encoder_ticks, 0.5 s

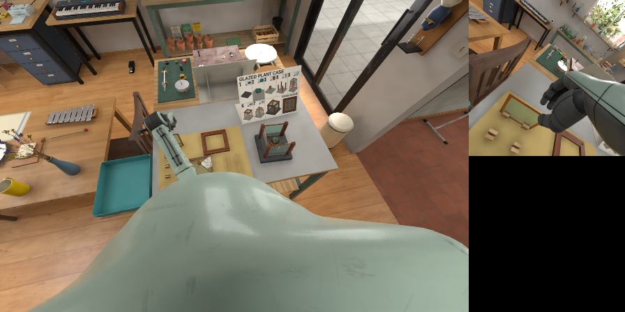R joints -21 24 84 -15 -72 23, 713 204 174, 2 0 -100, 100 -4 2, 21, tips 20 36 148, 31 76 150, 8 76 150, -13 49 80. Torso joints 773. Camera 92 -15 934, 45 -11 -89, -23 -97 0
1814,2323,2999,1881,1227,2307,21,20,36,148,31,76,150,8,76,150,-13,49,80,773

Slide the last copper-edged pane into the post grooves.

1784,2346,2940,1865,1254,2341,20,20,36,148,31,76,150,8,76,150,-13,49,80,773
